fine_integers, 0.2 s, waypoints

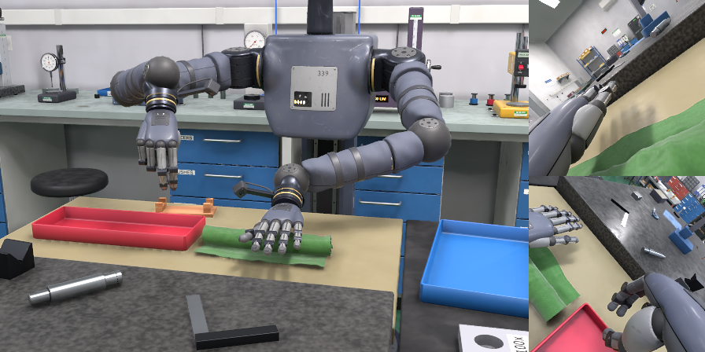R 654 -163 931, 0 0 -100, 93 36 0, 23, tips 15 28 124, 24 65 125, 6 66 125, -10 41 66, -21 39 59. L 712 56 796, 50 7 -86, -85 -11 -51, 30, tips 56 -104 75, 27 -143 97, 5 -153 102, -18 -144 98, -40 -122 85. Base. Camera 1682 349 1238, -92 -29 -26, -29 96 -1
65437,-16297,93054,17708,25924,-30,2286,1474,2766,12408,2381,6529,12544,632,6577,12488,-980,4060,6591,-2147,3931,5944,71171,5609,79558,-20271,17827,-4865,2962,5595,-10376,7460,2693,-14336,9680,475,-15341,10173,-1789,-14434,9780,-3988,-12244,8546,0,0,0

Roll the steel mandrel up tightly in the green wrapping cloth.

65442,-16294,93044,17707,25920,-35,2293,1504,2835,12425,2380,6510,12539,599,6597,12467,-982,4061,6605,-2084,3958,5927,66335,5547,79487,-20278,17825,-4849,2945,5695,-10376,7460,2718,-14319,9670,483,-15343,10170,-1797,-14445,9767,-3986,-12254,8535,0,0,-4
